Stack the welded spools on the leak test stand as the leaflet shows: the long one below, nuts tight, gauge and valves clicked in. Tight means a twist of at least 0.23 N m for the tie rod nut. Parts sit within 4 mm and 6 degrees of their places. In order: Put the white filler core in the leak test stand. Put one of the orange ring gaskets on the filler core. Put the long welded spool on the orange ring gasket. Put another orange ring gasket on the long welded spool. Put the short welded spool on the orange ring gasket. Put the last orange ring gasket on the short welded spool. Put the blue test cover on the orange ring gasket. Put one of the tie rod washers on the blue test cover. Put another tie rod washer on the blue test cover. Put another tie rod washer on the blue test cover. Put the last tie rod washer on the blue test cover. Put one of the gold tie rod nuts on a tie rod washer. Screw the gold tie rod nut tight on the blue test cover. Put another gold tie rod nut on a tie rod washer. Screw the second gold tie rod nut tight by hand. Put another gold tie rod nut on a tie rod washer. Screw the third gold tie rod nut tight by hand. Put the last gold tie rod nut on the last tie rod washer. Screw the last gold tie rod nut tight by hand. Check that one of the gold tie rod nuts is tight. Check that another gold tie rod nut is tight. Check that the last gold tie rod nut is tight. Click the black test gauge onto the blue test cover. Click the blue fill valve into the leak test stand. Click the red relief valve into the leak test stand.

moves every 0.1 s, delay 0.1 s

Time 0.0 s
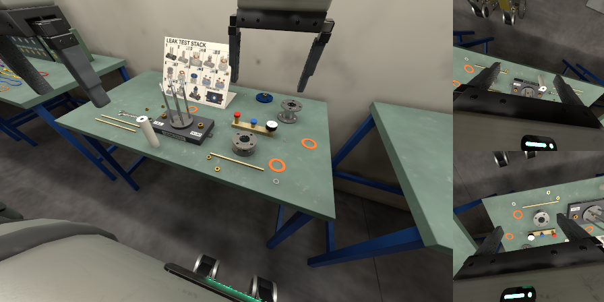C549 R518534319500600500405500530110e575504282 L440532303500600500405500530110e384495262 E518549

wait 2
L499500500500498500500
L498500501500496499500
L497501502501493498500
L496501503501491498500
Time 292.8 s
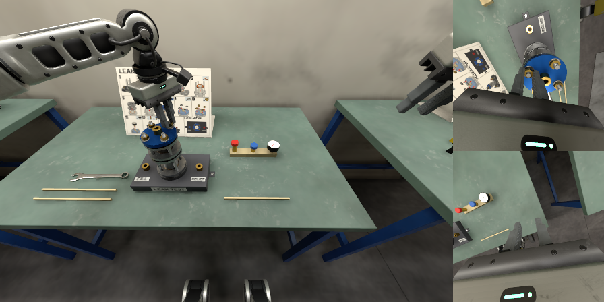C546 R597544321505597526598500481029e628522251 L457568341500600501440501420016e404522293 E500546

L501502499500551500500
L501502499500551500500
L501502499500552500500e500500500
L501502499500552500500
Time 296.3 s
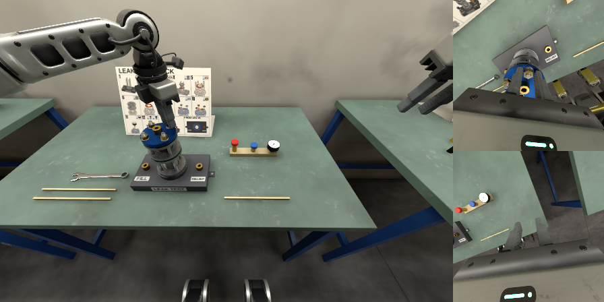C546 R597543321505597526598500481029e627522251 L457568341500600500580500439024e404521293 E500546

L500500500500447500500
L500500500500448500500
L500500500500448500500
L501500500500447499500
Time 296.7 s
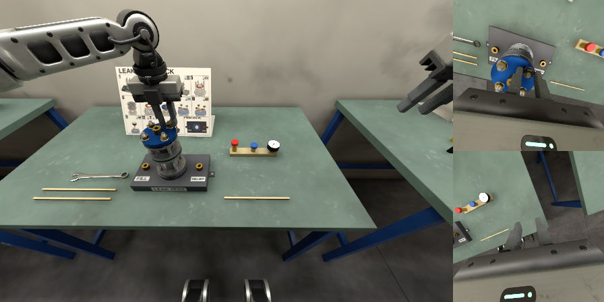C546 R597544321505597526598500481029e628522251 L457568341500600501599500515024e404519292 E500546

L501500500500447499500
L500500500499447500500
L499500500499448500500e500495499
L500500500500448500500
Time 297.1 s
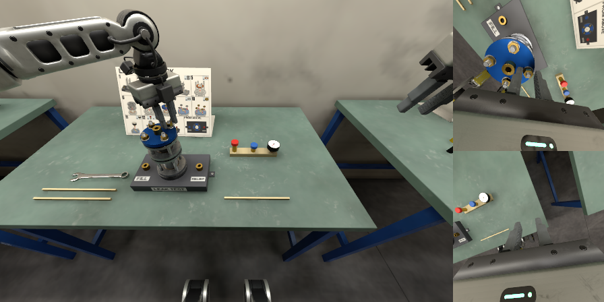C546 R597544321505597526598500481029e628522251 L458568341501600500557499582024e404519292 E500546

L500500500500449500500
L500500500499465500500
L500500500500486500500
hold
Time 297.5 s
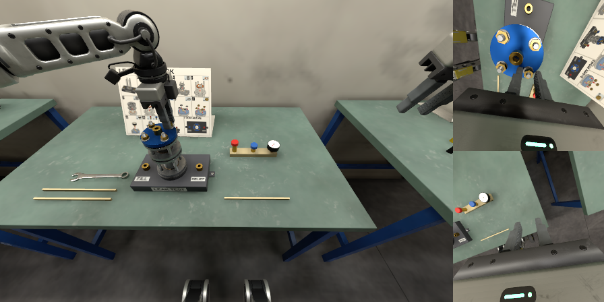C546 R597544321505597526598500481029e628522251 L457569341500600500499500600024e404517292 E500546

hold
L500500500500501500489
hold
hold
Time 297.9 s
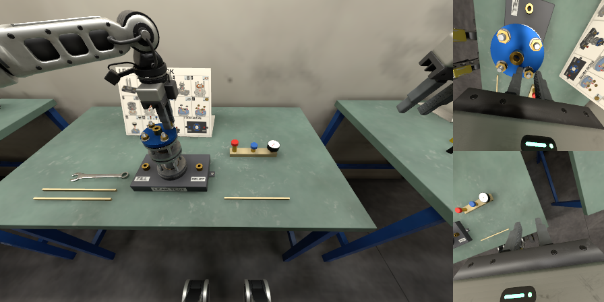C546 R597544321505597526598500481029e628522251 L457569341500600501500499600016e404517292 E500546

hold
L500500500500501500500
L500500500500518500496
L500500500500540500500
L500500500500550500500
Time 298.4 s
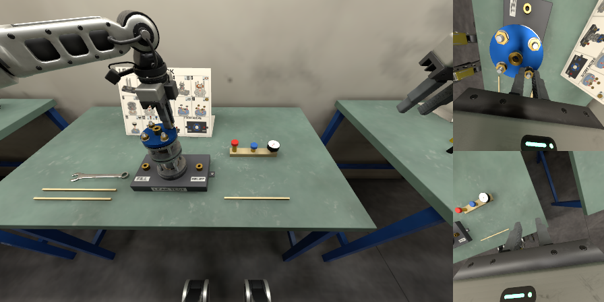C546 R597544321505597526598500481029e628522251 L457569341501600501511499599016e404518292 E500546

L500500500500552500500
L500500500500553500500e500500500
L500500500500553500500
L500500500501552500500
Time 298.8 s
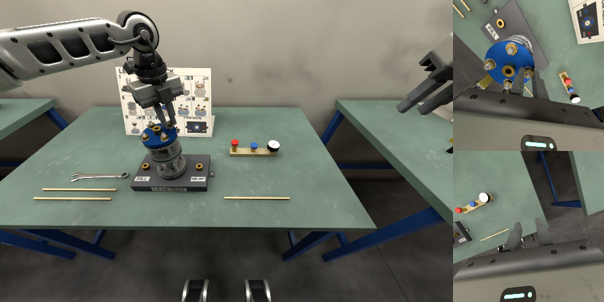C546 R597544321505597526598500481029e628522251 L457569341501600500578499562016e404519292 E500546

L500500500501552500500
L500500500501553500500
L500500501501553500500
L501500501500553500500
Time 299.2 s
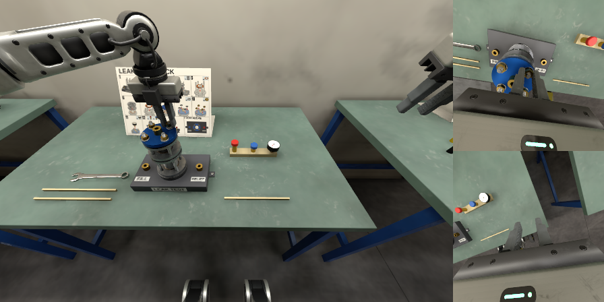C546 R597544321505597526598500481029e628522251 L457569341501600500597499477016e404521293 E500546

L501500501501553500500
L501500500501553500500
L501500500500553500500e500500500
L501500500500553500500
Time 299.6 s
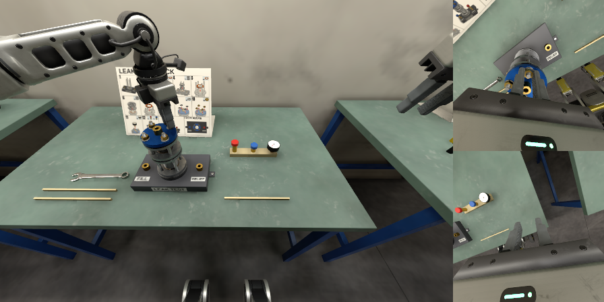C546 R597544321505597526598500481029e628522251 L457569341500600500559500419016e404522293 E500546

L501500500501553500500
L501500500501553500500
L501500500500553500500
L501500500500553500500
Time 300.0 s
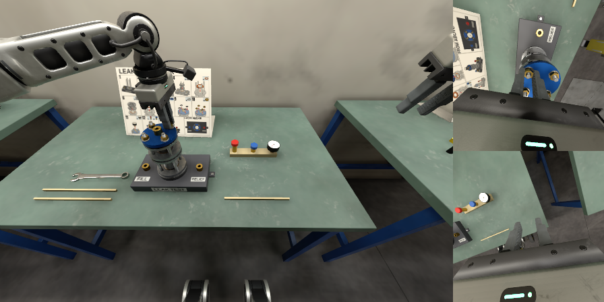C546 R597544321505597526598500481029e628522251 L457569341500600500482500402016e404523293 E500546

L501500500500553500500
L501500500500553500500e499499499
L501500499500552500500
L501500499500552500500
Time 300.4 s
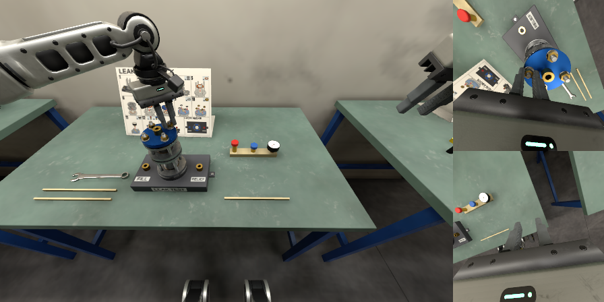C546 R597544321505597526598500481029e628522251 L457569341500600500416501445016e404524293 E500546

L501500499500553500500
L501500499500553500500
L501500499500552500500
L500500499500535500500
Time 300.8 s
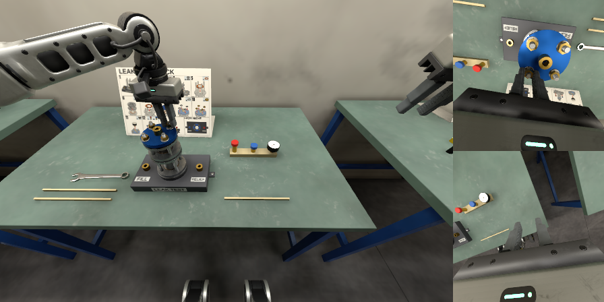C546 R597544321505597526598500481029e628522251 L457569341500600500402500522016e404525293 E500546

L500500499500513500500
hold
L500500499500500500500
hold
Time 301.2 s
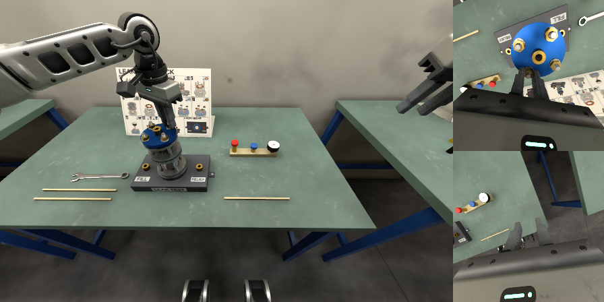C546 R597544321505597526598500481029e628522251 L457569341500600500414500551016e404525293 E500546

L500500499500500500514
L500500499500500500508
hold
hold
L500500501500498500500
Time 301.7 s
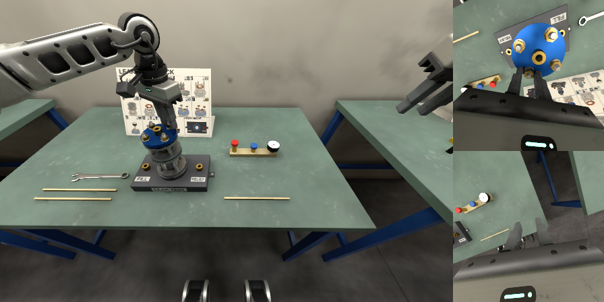C546 R597544321505597526598500481029e628522251 L457569341500600500414500552024e404525293 E500546

L500500500500481500500
L500500500500460500500
L500500500500450500500e500494499
L500500500500448500500
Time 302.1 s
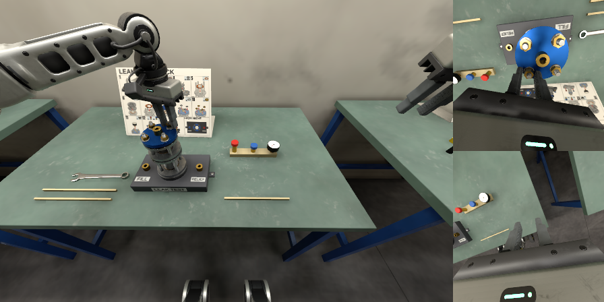C546 R597544321505597526598500481029e628522251 L457569341500600500403500524024e404525293 E500546

L500499500500447500500
L500499500500447500500
L500500500500448500500
L500500500500448499500
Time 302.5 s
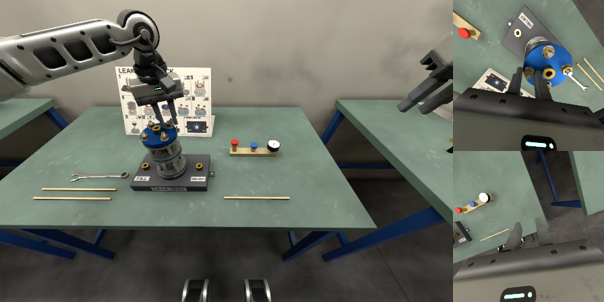C546 R597543321505597526598500481029e628522251 L457568341500600500421500438024e404523293 E500546

L500500500500447499500
L500500500500447500500
L500500500499448500500
L500499500500448500500
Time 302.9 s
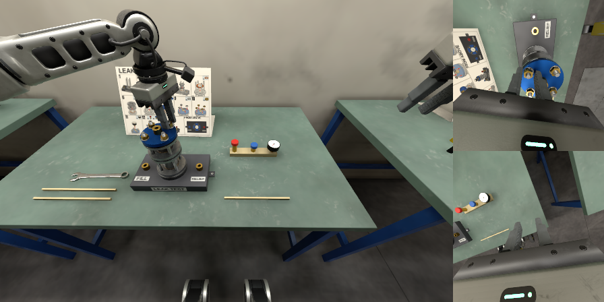C546 R597543321505597526598500481029e628522251 L457568341500600500490500401024e404522293 E500546

L500499500500447500500e500494499
L500500500500447500500
L500500500500447500500
L500500500500448500500
